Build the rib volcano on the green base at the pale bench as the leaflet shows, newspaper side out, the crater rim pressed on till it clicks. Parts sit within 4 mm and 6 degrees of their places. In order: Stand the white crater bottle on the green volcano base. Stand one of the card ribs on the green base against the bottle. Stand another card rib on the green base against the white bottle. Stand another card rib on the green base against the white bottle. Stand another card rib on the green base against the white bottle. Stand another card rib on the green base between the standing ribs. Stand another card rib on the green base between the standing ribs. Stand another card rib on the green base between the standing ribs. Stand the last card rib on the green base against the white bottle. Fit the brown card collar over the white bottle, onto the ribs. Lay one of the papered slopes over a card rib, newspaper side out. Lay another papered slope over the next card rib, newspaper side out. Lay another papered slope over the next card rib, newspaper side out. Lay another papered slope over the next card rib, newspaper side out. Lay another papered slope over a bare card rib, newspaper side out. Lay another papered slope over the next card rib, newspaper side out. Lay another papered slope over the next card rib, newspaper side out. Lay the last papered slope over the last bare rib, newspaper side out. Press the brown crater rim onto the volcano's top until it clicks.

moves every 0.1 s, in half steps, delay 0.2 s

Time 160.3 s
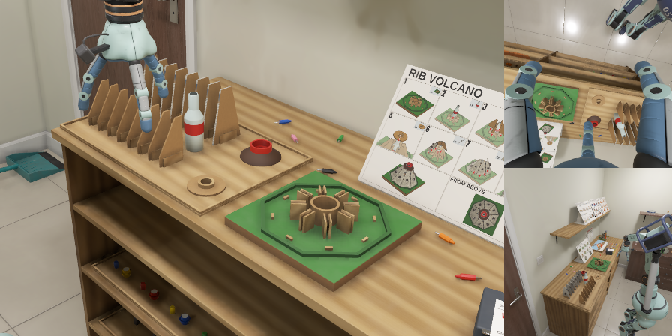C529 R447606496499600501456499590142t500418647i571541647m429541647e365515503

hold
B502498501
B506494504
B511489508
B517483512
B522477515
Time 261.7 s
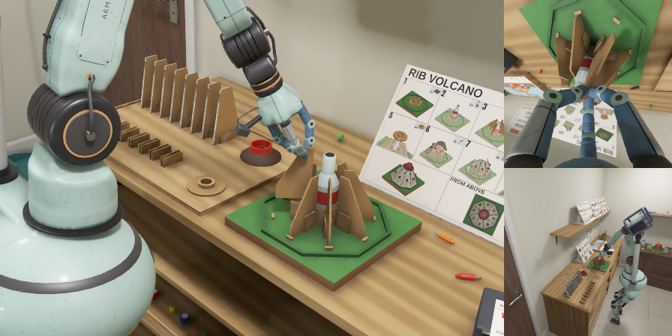C529 R524644529547589501498500600000t500491646i504504646m495504645e453517500

R502522500500500498500
R502524500
R502526500
R502524502
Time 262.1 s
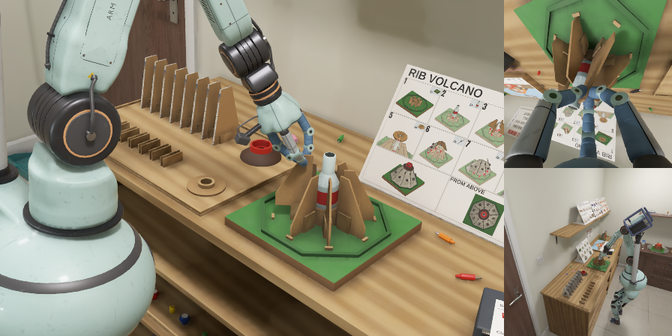C529 R525649528547588501498500600000t500491646i504504646m495504645e457519503

R500524502
R500522500
R502518500500498502500
R504514500500500504500
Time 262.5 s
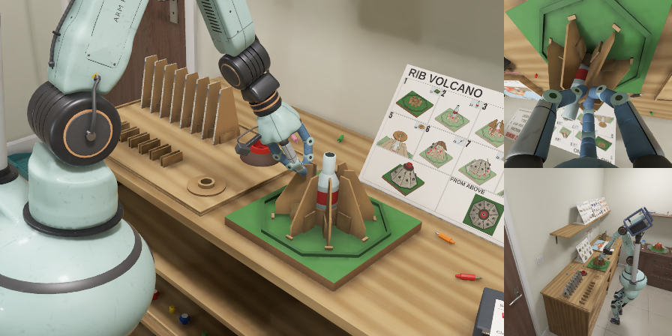C529 R525654529547588500498500600000t500491646i504504646m495504645e461522506

hold
hold
hold
Rt500528480i469480468m531481470
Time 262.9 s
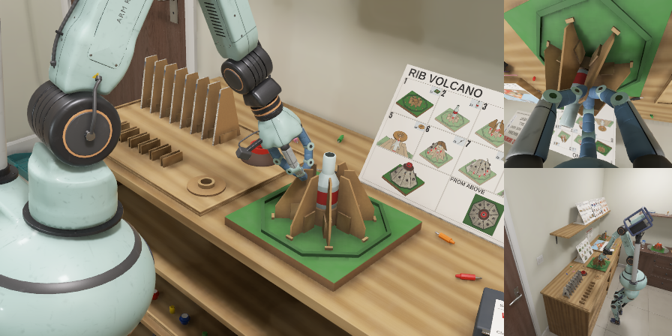C529 R525656529546589500498500600000t500491646i504504645m495504645e463523507

R500500500t500510495i488492492m512492493
Rt500499500i501500500m499500500
R500496500t500497500i502501500m498501500
R494482500t500496499i504502499m496502499
R490464499t500489499i511505499m491505500
R490450499t500488499i511505500m491505501
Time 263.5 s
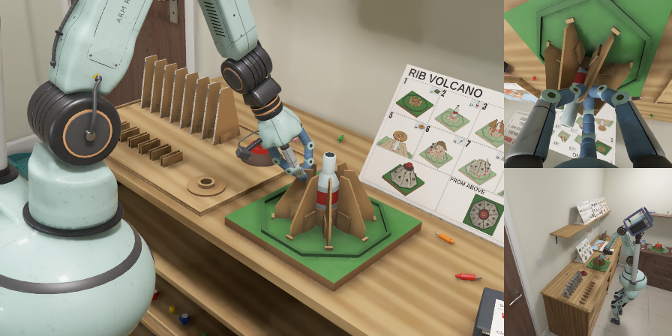C529 R525655529546589500498501600004t500487647i507506646m492506645e461522506

R494442500t500494501m492504502
R498446500
R500456500t500502501i502500501
R500476500
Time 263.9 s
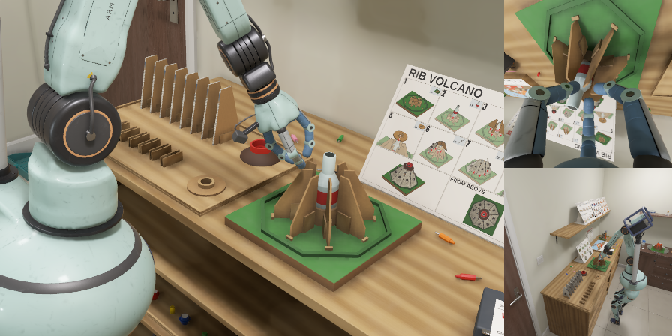C529 R523644529546589501498500600026t500477646i517511646m483511646e452517499

Rm499500500
hold
hold
Rt500499500
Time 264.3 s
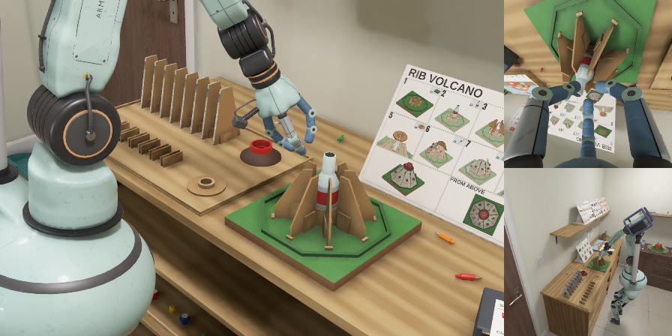C529 R523639529546589501498500600026t500479647i518511647m482511647e449516498

Rt500491503i508504503m492504503
Rt500472506i524514506m475514506
Rt500456503i541524503m459524503
Rt500452497i543525497m457525497
Rt500467494i530518494m470517494
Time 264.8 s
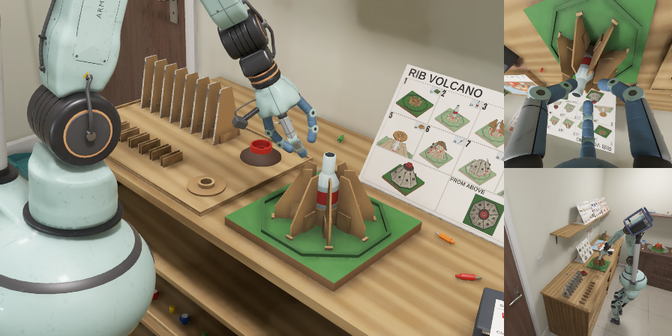C529 R523640529546589501498500600062t500460652i533519652m466519652e449516498

hold
hold
hold
hold
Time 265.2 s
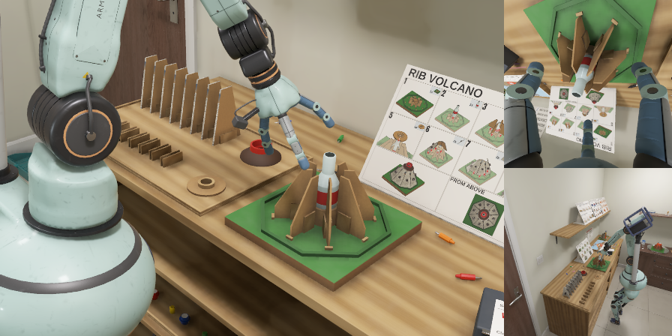C529 R523640529546589501498500600142t500419647i570540648m430540647e449516498

R500480500t500505500i496497499m505497499
R500462500t500513500i490494500m510494500
R498472498t500512500m510494500
R500490500t500509500i491495500m510494500
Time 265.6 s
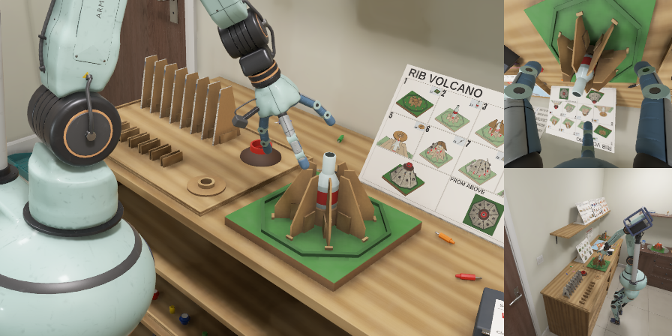C529 R523637529546589501498500600139t500422647i567539647m433539647e446515495

Rt500506500i491495500m510495500
Rt500505500i491495500m510495500
Rt500505500i491495500m510494500
Rt500506500i491495500m510494500
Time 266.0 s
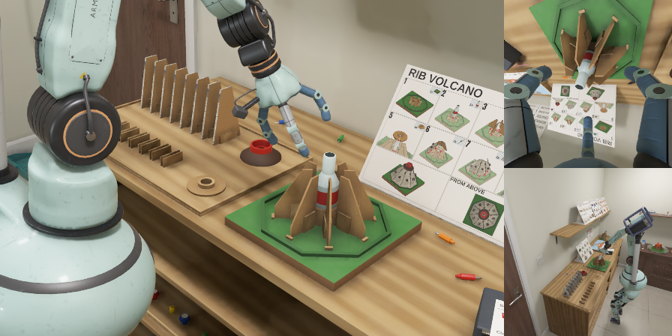C529 R523634529546589501498500600111t500435647i555532647m446531647e446514495

Rt500507500i491495500m510494500 B500504500
Rt500508500i491494500m510494498 B500510501
Rt500509500i490494497m504498500 B499517501
Rt500509500i496498500m504498498 B498523501
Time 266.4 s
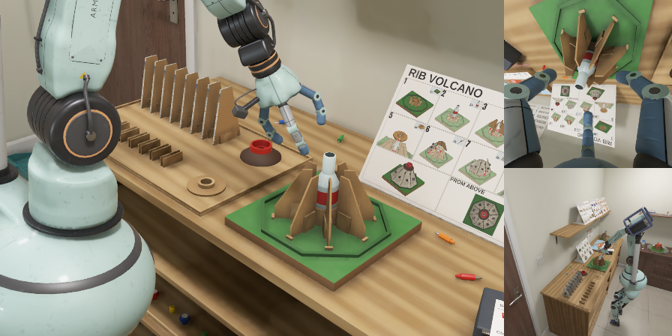C529 R523634529546589501498500600089t500442647i545526647m458524647e444514496

Rt500508500i496498498 B498527502
R498500500t500500499i497498499m503498499 B499531502
Rt500510498i485491495m514492496 B499533502
Rt500505498i500500499m500500499 B498533502
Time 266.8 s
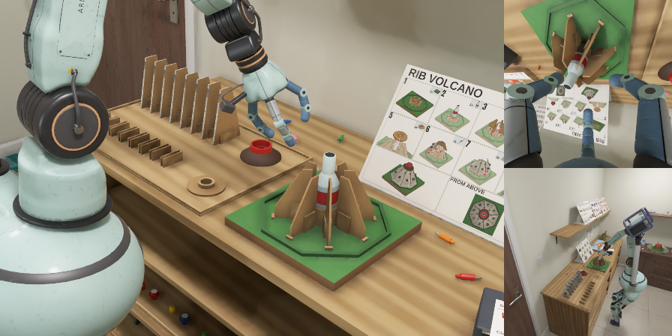C529 R514634537546589501498500600072t500453647i537522645m463521645e436514504

Rt500504498 B498532502
Rm493504501 B498530502
B499525502
B499520501
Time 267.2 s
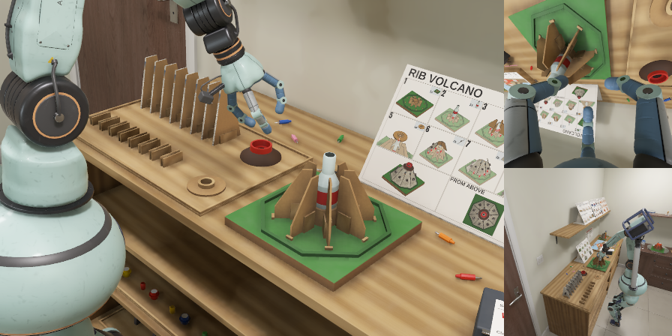C529 R503634548546589501497500600065t500458645i535520644m466520644e425514514

B499513501
B500507501
hold
hold
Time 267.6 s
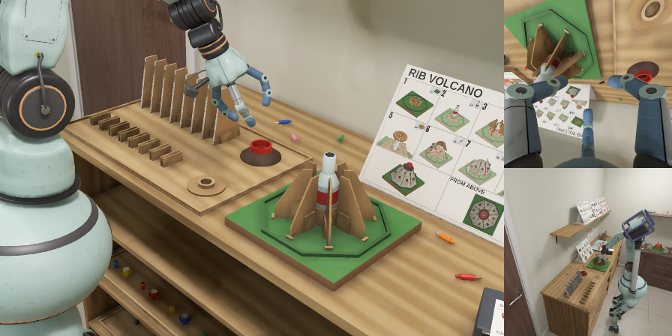C529 R497634554546589501497500600068t500458644i536521644m464521644e420514519

hold
hold
hold
hold
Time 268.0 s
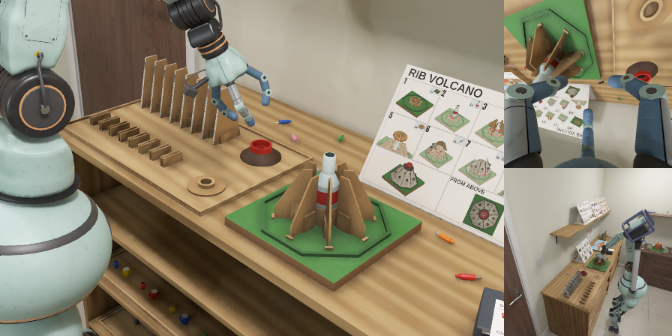C529 R498634553546589501497500600068t500458644i536521644m464521644e421514519

hold
R492488505504508506500
R479480511507516513500
R464494522510528523500
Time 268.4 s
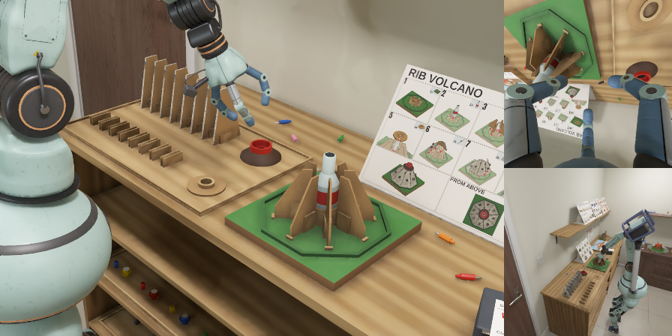C529 R497633554544590501499499600068t500458644i536521644m464521644e420514518

R452518531514538533500
R443548536513548541500
R439572540511552543500
R450594533507544537500
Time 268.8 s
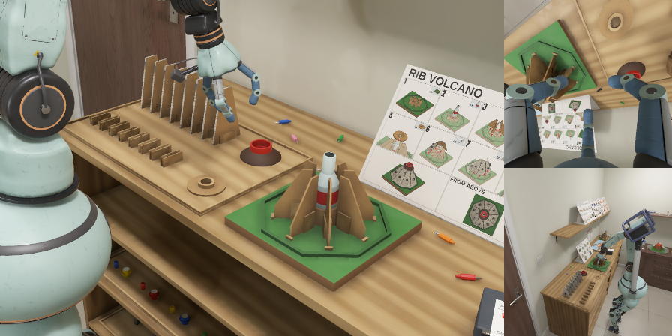C529 R486637560524597500528493596068t500458644i536521644m464521644e423515521

R460612523506534528500
R475614514503522518500
R485610509501514510500
R492594505502506506500
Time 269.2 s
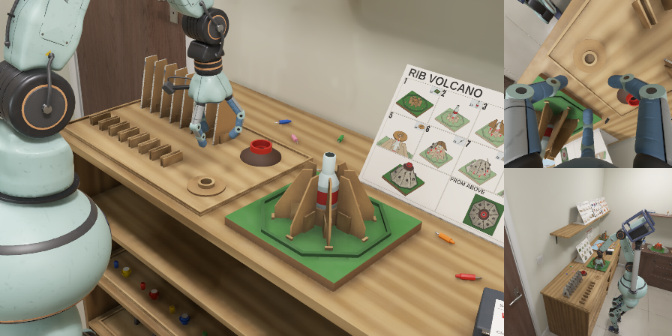C529 R477659566503600500553499585068t500458644i536521644m464521644e438524535

R496576502502502502500
R500560500
R500542500
R500522500500500500500
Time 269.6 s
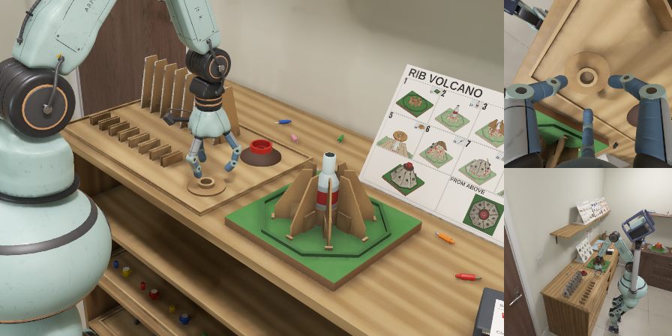C529 R476677566500600500556500583068t500458644i536521644m464521644e449534544

hold
hold
hold
hold
R490504497t500504496i495497494m505497494
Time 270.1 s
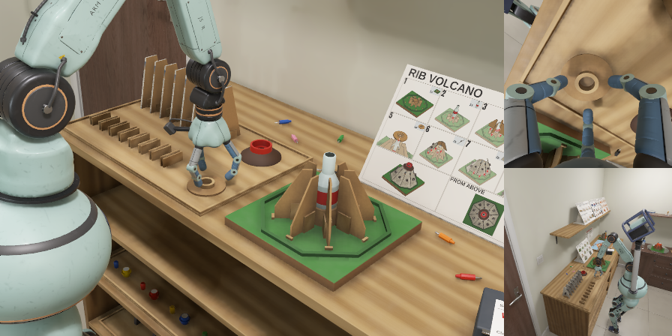C529 R476680566500600500556500583068t500458644i536521644m464521644e450536545

R484508497500500502500t500505494
R488514497t500505494i496498494m504497494
R494520498t500504495i497498494m504498494
R498522500i496498495m504498495
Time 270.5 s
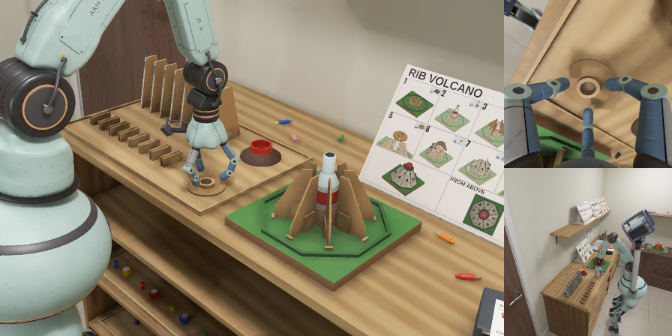C529 R473681566499600500556501583057t500463639i531518638m469518638e451537546

R500520500t500502498i496498496m504498496
R500514500t500502498i496498498m504498498
R500508500t500503497i496498499m504498499
Rt500503498i496497500m504497500
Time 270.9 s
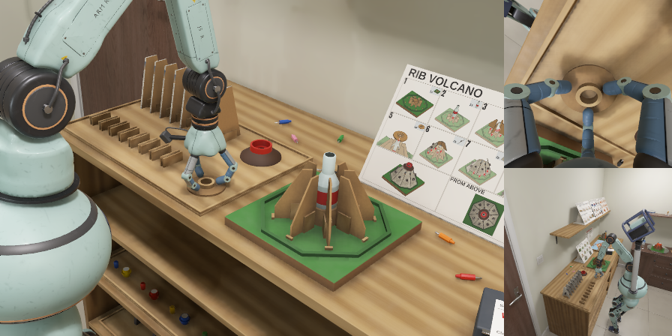C529 R473685566499600500556501583047t500466635i527516633m474515633e453540548

Rt500504499i496497500m504497500
Ri496497500m504497500
Rt500503500i500501500m500501500
Rt500503500i501501500m499501500
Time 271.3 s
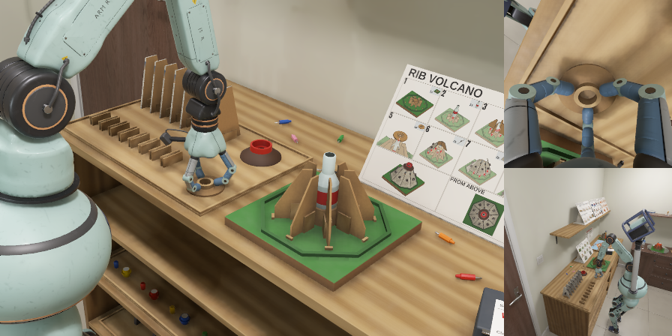C529 R473686566499600500556501583037t500470633i522513633m478512633e453540549

R500498500t500504498i497498498m503498498
R500486500t500505498i493496497m507496497
R502472500
R506456496i495497498m505497498
